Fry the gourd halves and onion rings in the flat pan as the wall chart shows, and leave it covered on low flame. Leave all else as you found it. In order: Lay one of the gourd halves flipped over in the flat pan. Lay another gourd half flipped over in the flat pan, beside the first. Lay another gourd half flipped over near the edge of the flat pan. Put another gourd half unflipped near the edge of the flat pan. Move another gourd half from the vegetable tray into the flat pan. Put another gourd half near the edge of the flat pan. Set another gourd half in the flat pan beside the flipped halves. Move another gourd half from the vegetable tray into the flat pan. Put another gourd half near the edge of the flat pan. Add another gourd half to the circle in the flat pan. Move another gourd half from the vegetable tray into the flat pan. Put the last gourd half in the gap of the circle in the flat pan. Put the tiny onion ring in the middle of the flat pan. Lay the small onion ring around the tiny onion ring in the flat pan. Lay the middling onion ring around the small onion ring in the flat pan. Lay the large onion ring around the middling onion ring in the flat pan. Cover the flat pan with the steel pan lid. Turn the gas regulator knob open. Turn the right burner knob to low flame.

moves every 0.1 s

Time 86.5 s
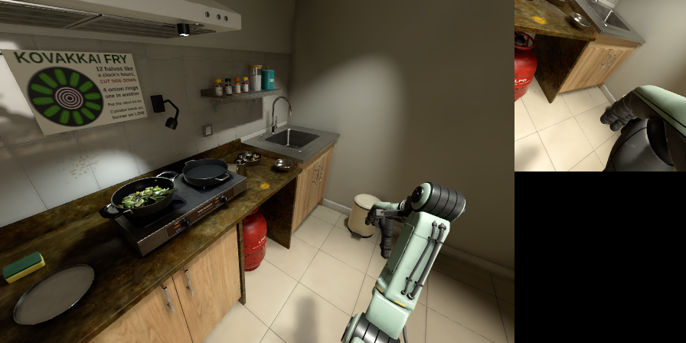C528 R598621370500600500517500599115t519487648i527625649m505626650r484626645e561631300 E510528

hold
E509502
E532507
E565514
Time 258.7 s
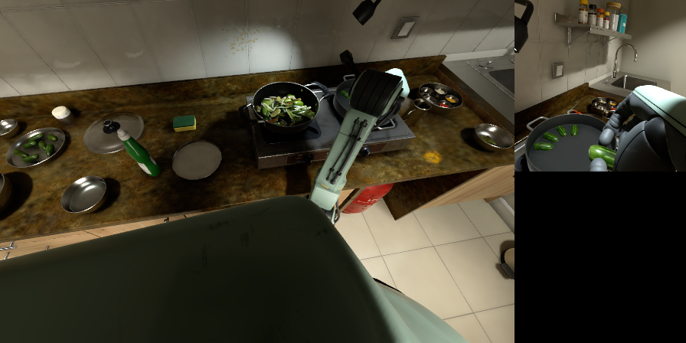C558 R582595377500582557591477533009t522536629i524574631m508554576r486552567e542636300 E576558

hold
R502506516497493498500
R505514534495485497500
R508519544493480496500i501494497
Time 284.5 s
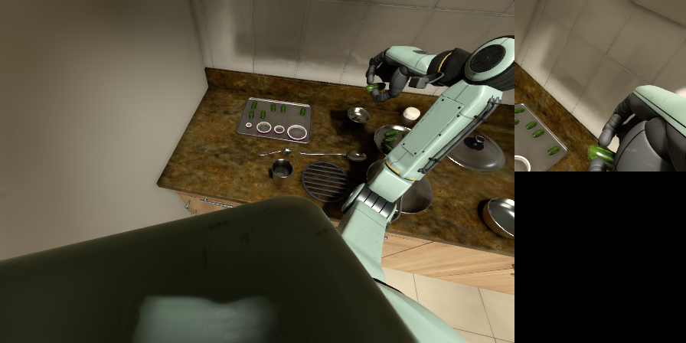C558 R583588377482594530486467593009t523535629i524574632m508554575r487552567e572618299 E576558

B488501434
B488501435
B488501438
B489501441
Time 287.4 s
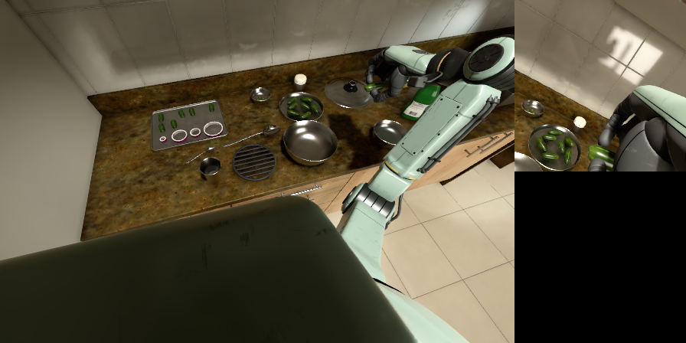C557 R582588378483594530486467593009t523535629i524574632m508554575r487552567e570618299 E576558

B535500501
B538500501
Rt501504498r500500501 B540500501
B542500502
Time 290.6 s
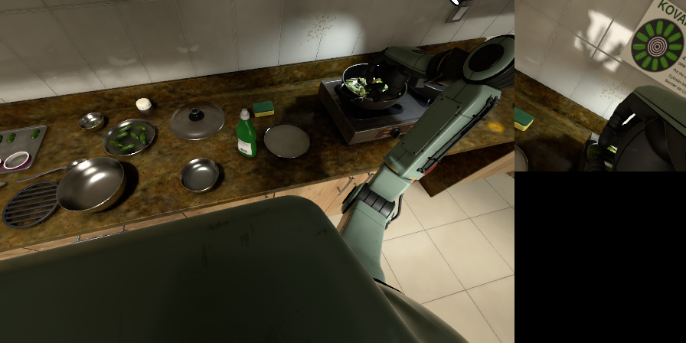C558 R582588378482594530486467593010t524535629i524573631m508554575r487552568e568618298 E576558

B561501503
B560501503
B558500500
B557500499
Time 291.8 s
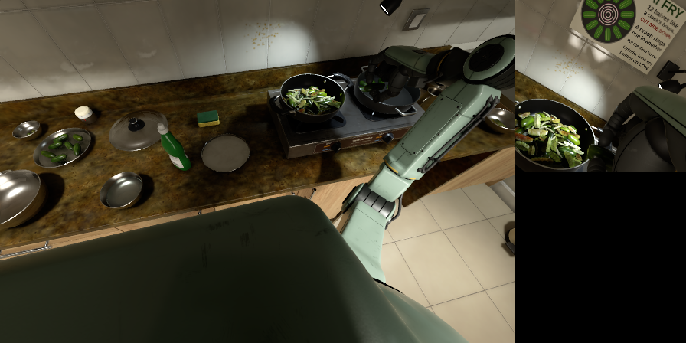C558 R582588378482594530486467593010t524535629i524573631m508554575r487552568e569618299 E576558

B537500501
B534500501
B531500501
B528500501
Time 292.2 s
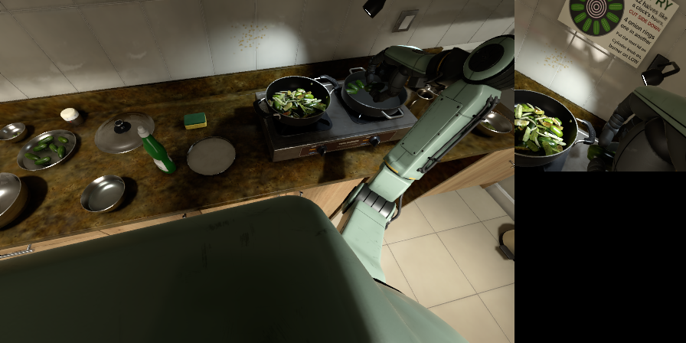C558 R582588378482594530486467593010t524535629i524573631m508554575r487552568e570618299 E576558

B525500501
B523500501
B520500501
B516500501
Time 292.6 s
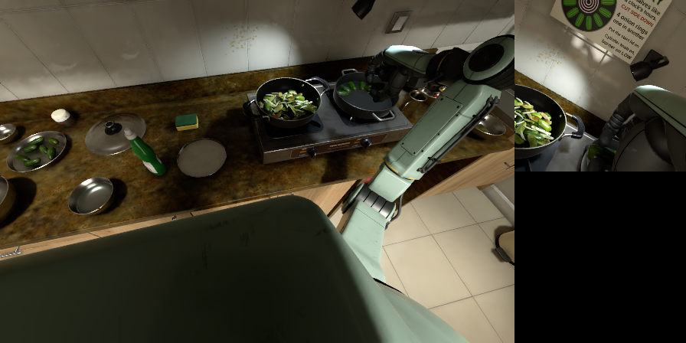C558 R582588378482594530486467593010t524535629i524573631m508554575r487552568e570618299 E576558

B513500500
B510500500
Rt499505498 B507500500
B504500500
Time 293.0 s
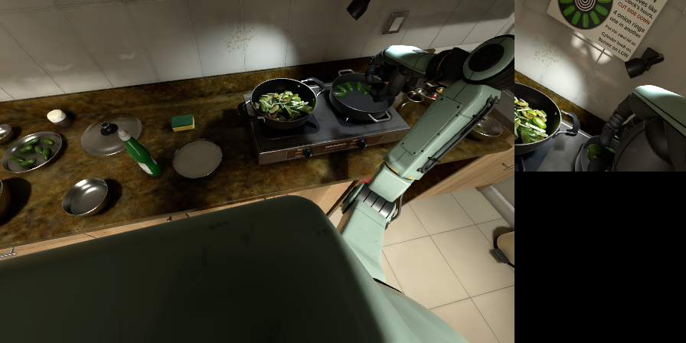C558 R582588378482594530486467593010t524535629i524573631m508554575r487552568e571618299 E576558

hold
hold
R501511517498498501500
R503522534496496502500
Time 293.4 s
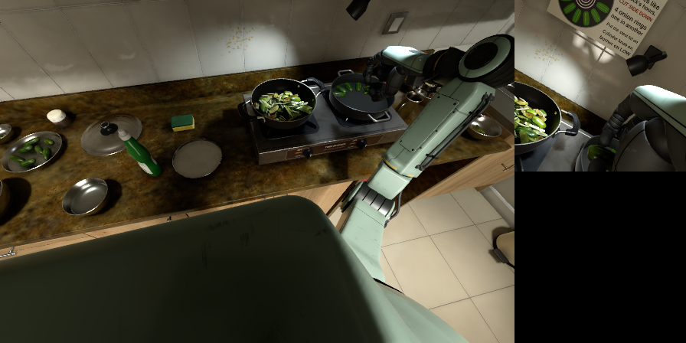C557 R583591383481594528484469594010t523535629i524573631m508554575r487552568e571618301 E576558

R503528543494495503500t500505497m500500501
R504529544495495502500t500506497i501493497
R503528541496495502500t500508496i501492496
R502525536496496502500i501491495
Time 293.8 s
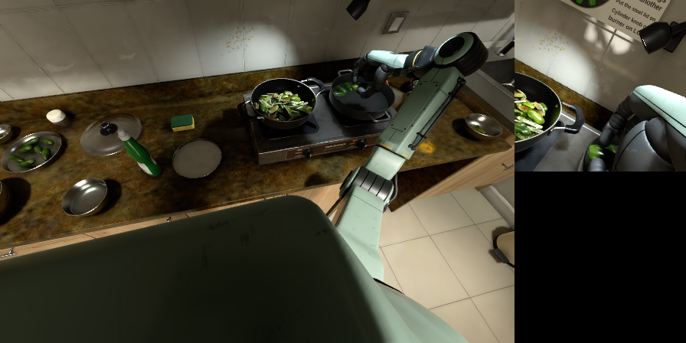C558 R584604400474595518477476594010t523535629i524573631m508554576r487552568e569611307 E576558

R502523533497496501500t501510496i502490495
R502522531498497501500t500511495i502489494
R501519526498498501500
R502516522498499500500
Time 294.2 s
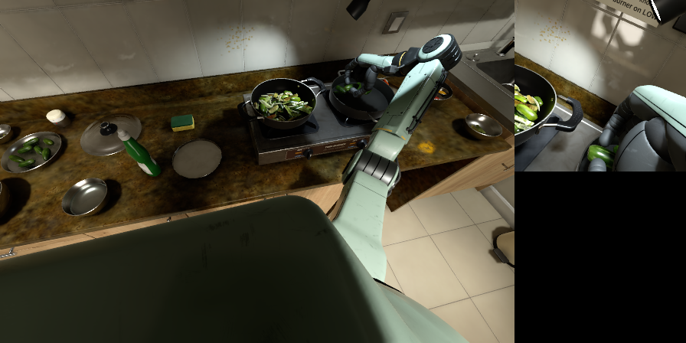C558 R584613412471595512473480594009t523535629i524573631m508554576r487552568e568601313 E576558

R502514520499499500500t501511495
R501514520499499500500
R501520518499499500500
R500530511499499500500
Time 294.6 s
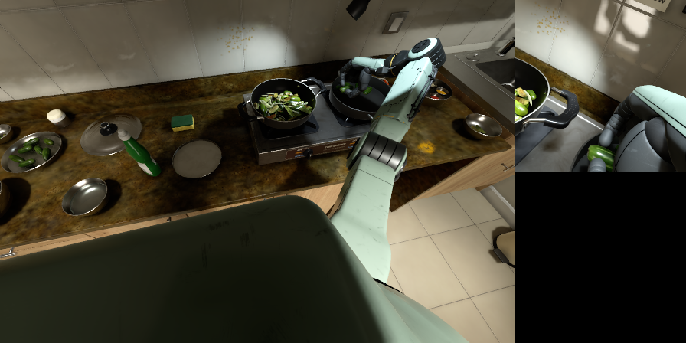C558 R584622420470595508471483594009t523535630i524573631m508554576r487552568e568591318 E576558

R501536505
R501531501
R501522500
R500515500t501510495i502490495
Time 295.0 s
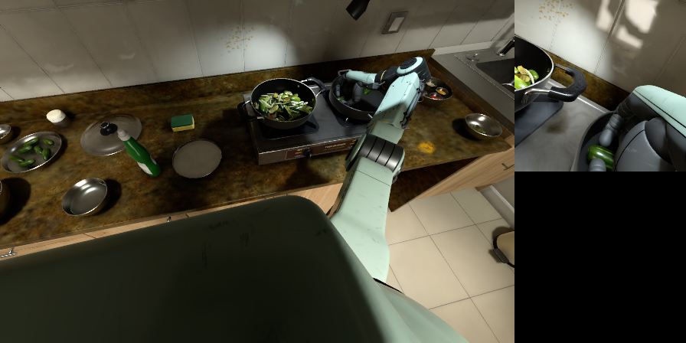C558 R585634421470595508471483594009t523535630i524573631m508554576r487552568e568592318 E576558

R500510500t500507497i501493497m500500499r500500499
R500505500t500505497i501495498
hold
hold
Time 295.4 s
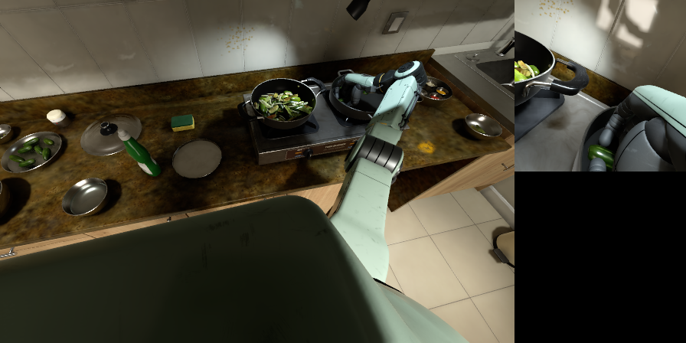C557 R585636421471595508471483594009t523535629i524574632m508554575r487552567e568593318 E576558

Rt500503498i501496498
Rt500501500i500499500
Rt500499501i500500499
Rt500499500i500501499
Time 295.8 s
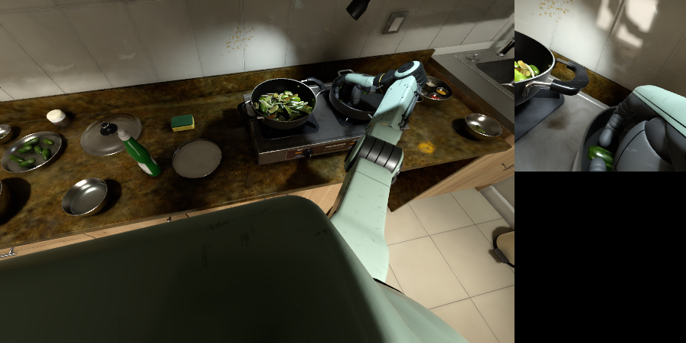C558 R585636421471595508471483594009t523536629i524574631m508554575r487552567e568593318 E576558

Rt500498500i500502500
Rt500497500
Rt500494500i499504500
Rt500493500i499506499m500499506r500498505
Rt499494500m500499507r500496508
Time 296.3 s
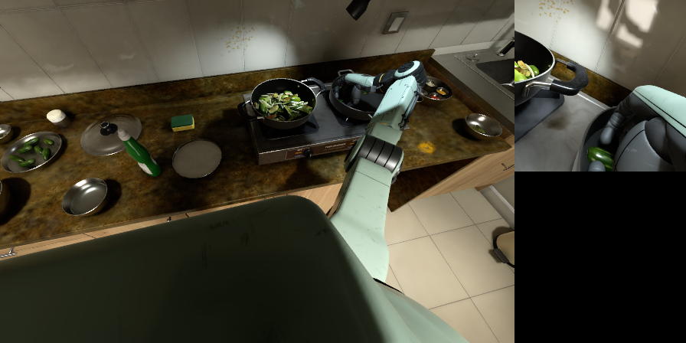C558 R585636421471595508471483594017t523530628i523578631m508554576r487551568e568593318 E576558

Ri500502500m500500507r500497509
R500498500t498499501m500500507r500499507
R500490500m500500506r500500505
R500480500t499501500m500499505
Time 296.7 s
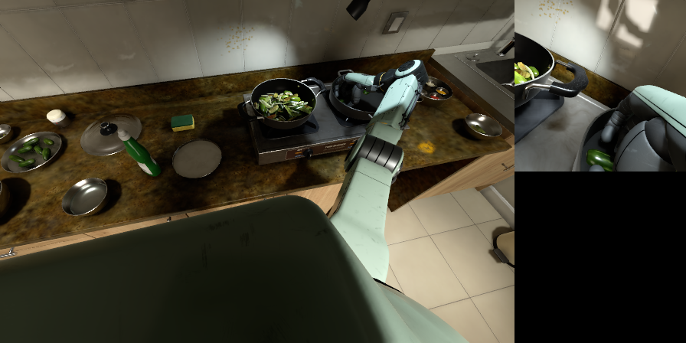C558 R585635421471595508471483594020t522527629i523581631m508553585r487548577e568593318 E576558

R500470499t500503500m500499503
R501466498500502500500t501504500r500500501
R505467495501506501500
R508471492502509501500
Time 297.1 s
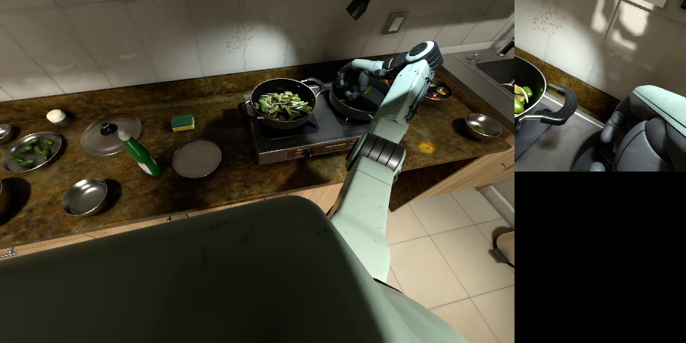C558 R586620420471595510475482595016t522531629i523580631m508552589r487548580e568593317 E576558

R509472491502511501500
R509472489503513501500
R510473486504515501500
R510474484504516501500
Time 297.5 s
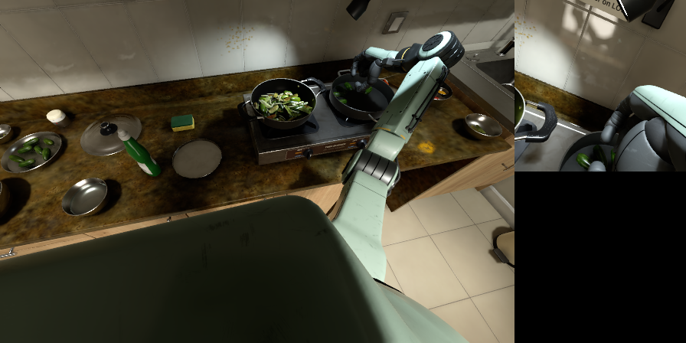C558 R590608416473594521495477597016t522532629i523580631m508552589r487548580e568603313 E576558

R511472482504517501500
R512470479504519501500
R511469477505520501500
R510469477505520501500
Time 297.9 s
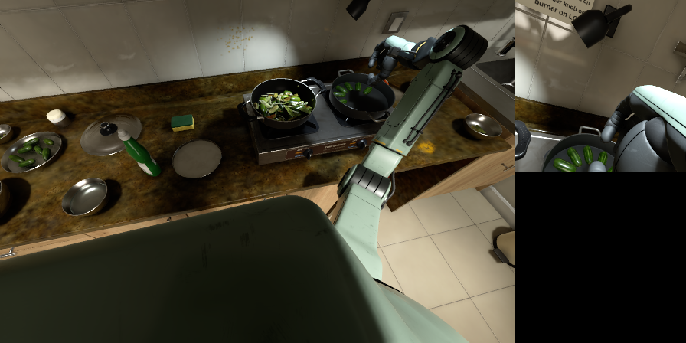C558 R595594407480592535523470593016t523532629i523580631m508552589r487548580e567611308 E576558

R508476482504516501500
R504488492502508500500
hold
hold
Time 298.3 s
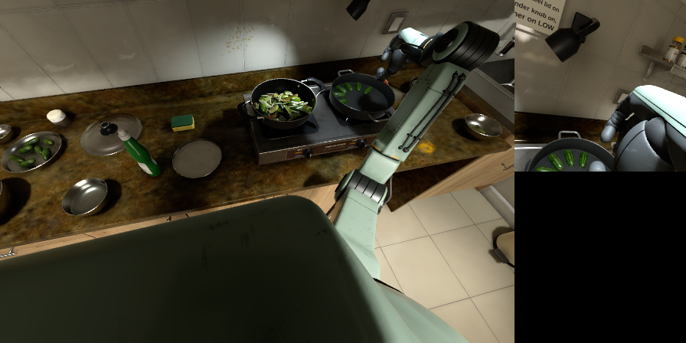C557 R598588403485590541537466587016t523532629i523580631m508552589r487548580e566614307 E576558

hold
hold
hold
B499500500
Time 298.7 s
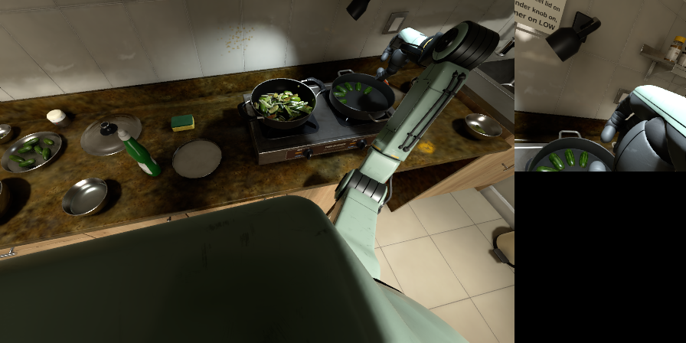C557 R598588403485590541536466587016t523532629i523580631m508552589r487548580e566613307 E576558

B496500500
B493500500
B490500500
B487500500
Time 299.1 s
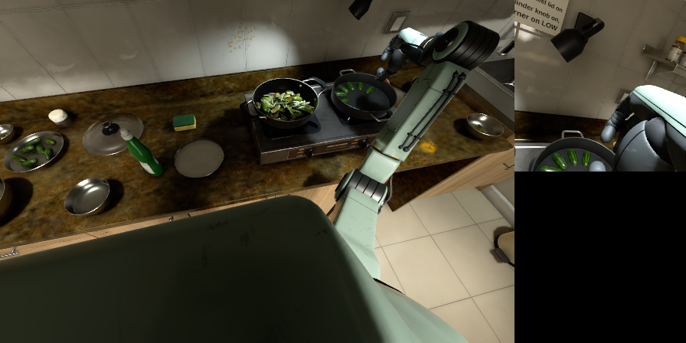C558 R597588403485590541536467587016t523532629i523580631m508552589r487548580e566613307 E576558

B483500499
B480500499
B478500499
B475500499
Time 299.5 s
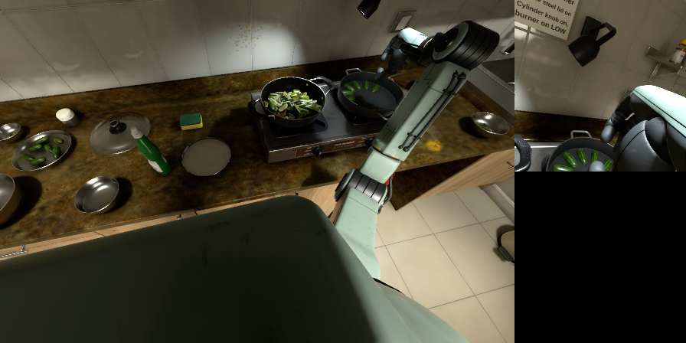C558 R598588403485590541536467587016t523532629i523580631m508552589r487548580e566613307 E576558

B472500499
B469500499
B467500499
B464500499
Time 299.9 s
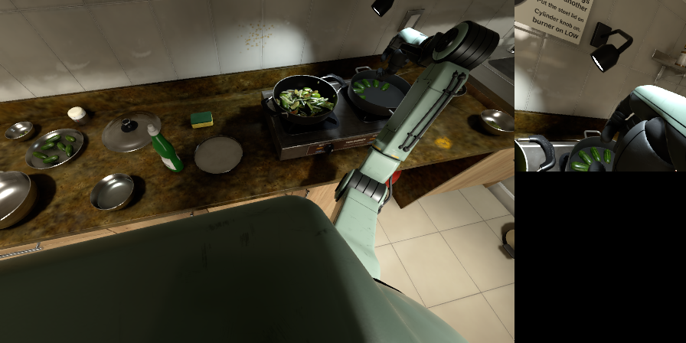C558 R597588403485590541536467587016t523532629i523580631m508552589r487548580e566613307 E576558

B461500499
B459500499
B457500499
B454500499
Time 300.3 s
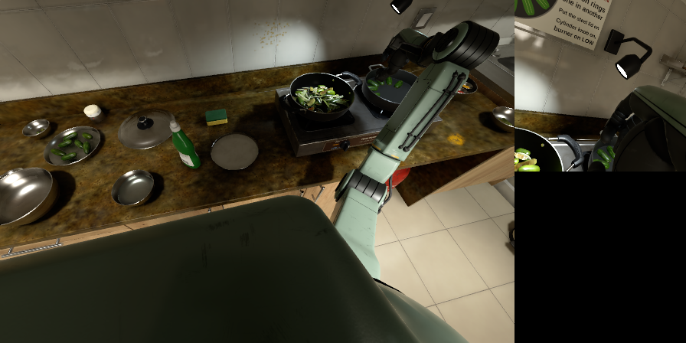C558 R598588403485590541536467587016t523532629i523580631m508552589r487548580e564613306 E576558

B452500498
B449500498
B447500498
B446500499
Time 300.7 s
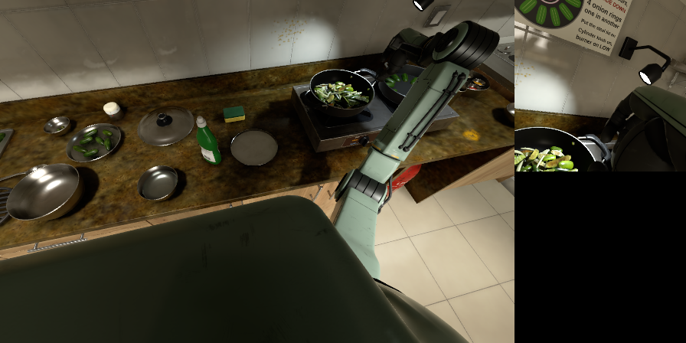C558 R597588403485590541536467587016t523532629i523580631m508552589r487548580e566613307 E576558

B444500498
B442500498
B441500498
B440500498
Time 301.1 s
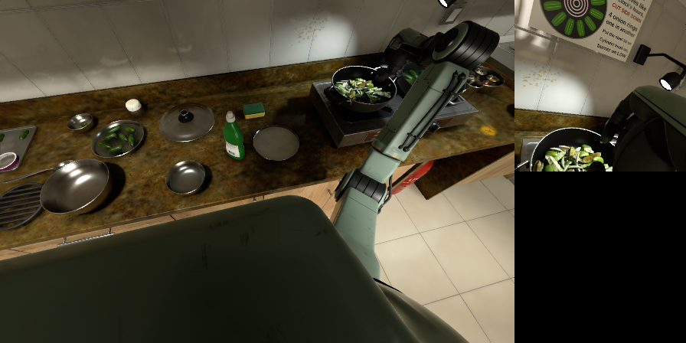C558 R598588403485590541536467587016t523532629i523580631m508552589r487548580e566613307 E576558

B438500498
B436500498
B435500498
B435500498
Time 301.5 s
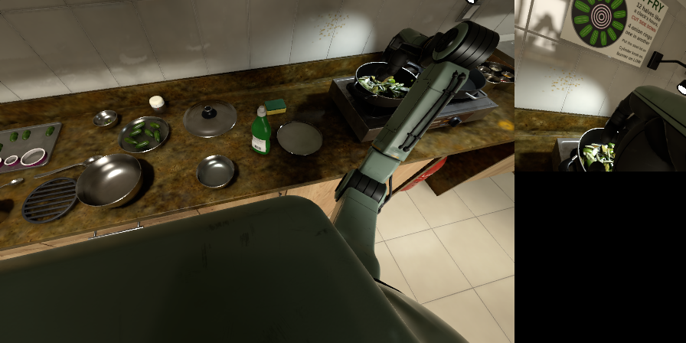C558 R598588403485590541536467587016t523532629i523580631m508552589r487548580e566613307 E576558

B434500498
B434500498
B433500498
B432500498
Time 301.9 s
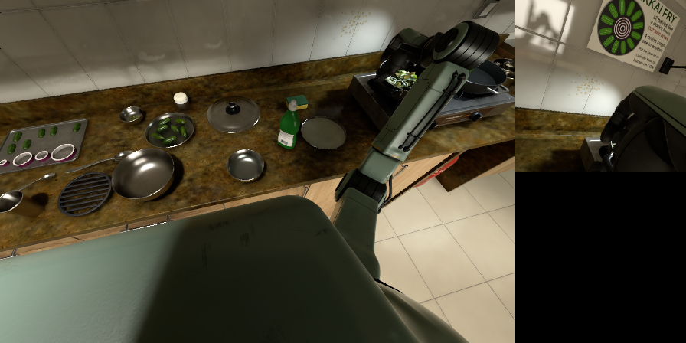C558 R598588403485590541536467587016t523532629i523580631m508552589r487548580e566613307 E576558

B432500498
B432500498
B432500498
B432500498
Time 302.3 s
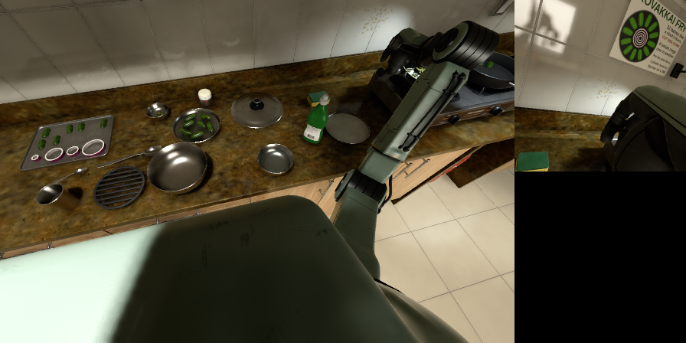C558 R598588403485590541536467587016t523532629i523580631m508552589r487548580e566613307 E576558

B433500498
B433500498
B433500498
B434500498
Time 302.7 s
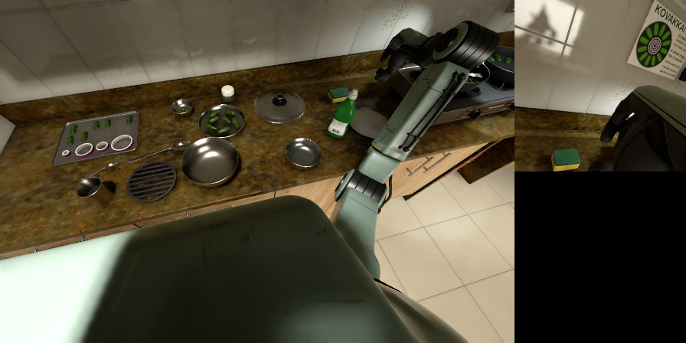C558 R598588403485590541536467587016t523532629i523580631m508552589r487548580e566613307 E576558

B435500498
B436500498
B437500498
B439500498
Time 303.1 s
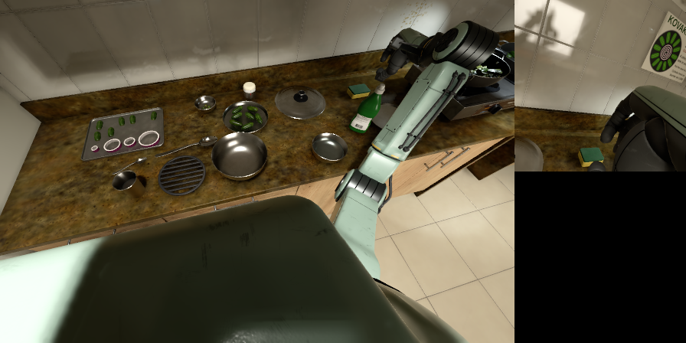C558 R598588403485590541536466587016t523532629i523580631m508552589r487548580e563613306 E576558

B440500498
B442500498
B443501498
B445501498
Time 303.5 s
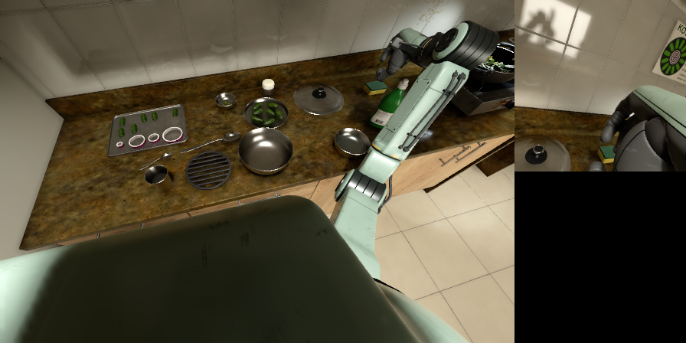C558 R598588403485590541536466587016t523532629i523580631m508552589r487548580e566613307 E576558

B447500500
B449500501
B451500499
B453500498
